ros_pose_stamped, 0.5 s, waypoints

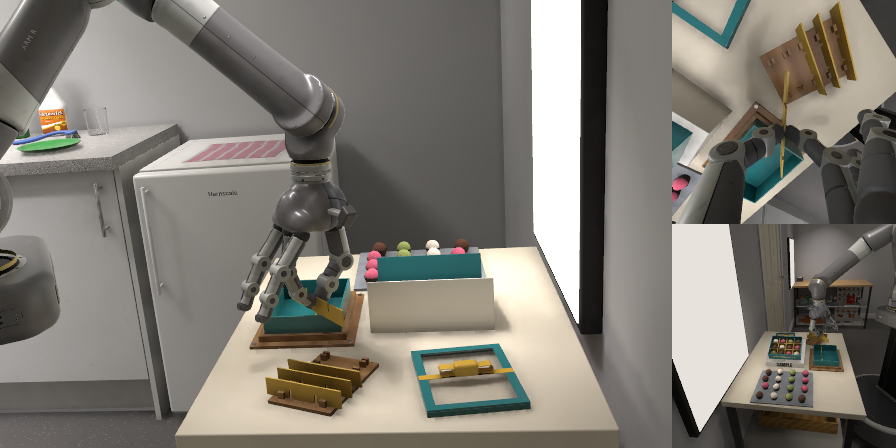R 525 -112 101, -7 -2 -100, -98 -16 7, 0, tips 0 -11 176, 30 103 173, 0 9 178, -30 103 173. Base. Camera 167 -1112 515, 36 89 -28, 91 -40 -9
pose: {position: {x: 0.5254, y: -0.1118, z: 0.1006}, orientation: {x: 0.760, y: -0.648, z: -0.022, w: 0.030}}
gripper: {position: 0.0000}
thumb: {thumb_x: 0.0000, thumb_y: -0.0115, thumb_z: 0.1757}
index: {index_x: 0.0303, index_y: 0.1030, index_z: 0.1727}
middle: {middle_x: 0.0000, middle_y: 0.0094, middle_z: 0.1782}
ring: {ring_x: -0.0303, ring_y: 0.1030, ring_z: 0.1727}
base: {forward: 0.0000, left: 0.0000, turn_left: 0.000}

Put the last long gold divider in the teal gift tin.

pose: {position: {x: 0.5352, y: -0.0154, z: 0.0997}, orientation: {x: 0.564, y: -0.825, z: -0.031, w: 0.021}}
thumb: {thumb_x: 0.0000, thumb_y: -0.0060, thumb_z: 0.1739}
index: {index_x: 0.0303, index_y: 0.0941, index_z: 0.1758}
middle: {middle_x: 0.0000, middle_y: -0.0002, middle_z: 0.1743}
ring: {ring_x: -0.0303, ring_y: 0.0941, ring_z: 0.1758}
